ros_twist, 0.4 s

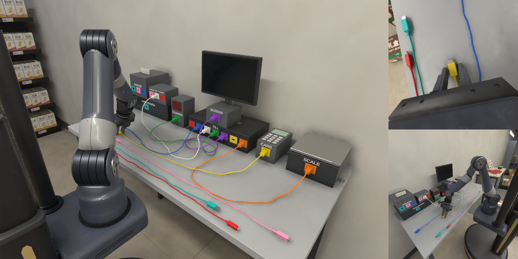R 362 386 16, -1 47 -88, 100 1 -1, 26. Base. Camera -187 -618 551, 67 60 -44, 67 -74 0

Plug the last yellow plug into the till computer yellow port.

twist: {linear: {x: 0.000, y: 0.000, z: -0.001}, angular: {x: 0.02, y: 0.00, z: -0.01}}
gripper: {position: 0.000}
cmd_vel: {linear: {x: 0.000, y: 0.000}, angular: {z: 0.000}}
